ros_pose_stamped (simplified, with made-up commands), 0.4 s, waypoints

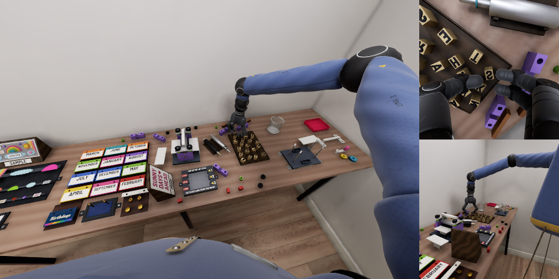R 848 -46 52, 0 0 -100, 56 83 0, 21, tips 0 -23 158, 15 21 160, -15 21 160. Base. Camera 136 10 761, 66 12 -75, 18 -98 0
pose: {position: {x: 0.8482, y: -0.0464, z: 0.0518}, orientation: {x: 0.293, y: 0.956, z: -0.002, w: 0.002}}
gripper: {position: 0.0213}
thumb: {thumb_x: 0.0000, thumb_y: -0.0226, thumb_z: 0.1584}
index: {index_x: 0.0152, index_y: 0.0211, index_z: 0.1602}
middle: {middle_x: -0.0152, middle_y: 0.0212, middle_z: 0.1600}
base: {forward: 0.0000, left: 0.0000, turn_left: 0.000}

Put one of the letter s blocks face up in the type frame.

pose: {position: {x: 0.8487, y: -0.0454, z: 0.0262}, orientation: {x: 0.297, y: 0.955, z: -0.001, w: -0.001}}
gripper: {position: 0.0212}
thumb: {thumb_x: 0.0000, thumb_y: -0.0221, thumb_z: 0.1585}
index: {index_x: 0.0152, index_y: 0.0209, index_z: 0.1600}
middle: {middle_x: -0.0152, middle_y: 0.0214, middle_z: 0.1599}
base: {forward: -0.0001, left: -0.0001, turn_left: 0.000}
